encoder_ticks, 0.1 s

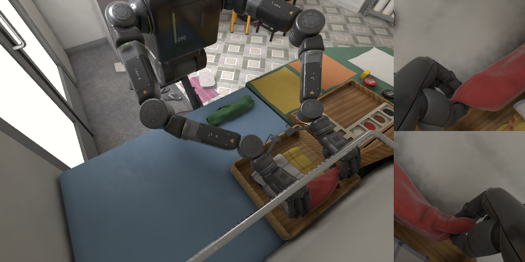R joints 63 10 -64 56 -12 -35 65, 755 -50 79, 61 -1 -79, 78 19 60, 0, tips 15 42 123, 22 56 126, 4 56 125, -13 50 122, -28 52 109. L joints 86 23 -113 62 -8 -32 110, 757 143 80, 61 -1 -79, -77 19 -60, 0, tips 16 -41 123, 21 -56 125, 4 -55 125, -13 -51 122, -28 -53 109. Torso joints 263. Base. Camera 719 -355 663, -50 29 -82, 53 85 -2
2760,2165,1316,2689,1911,1647,2782,0,15,42,123,22,56,126,4,56,125,-13,50,122,-28,52,109,3024,2310,757,2756,1952,1682,3298,0,16,-41,123,21,-56,125,4,-55,125,-13,-51,122,-28,-53,109,263,0,0,2048

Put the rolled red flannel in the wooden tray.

2759,2149,1318,2648,1901,1671,2791,0,17,49,121,21,50,123,4,53,124,-13,50,122,-28,52,109,3008,2295,764,2720,1943,1700,3302,0,16,-48,121,21,-52,124,4,-52,124,-13,-51,122,-28,-53,109,262,0,0,2048
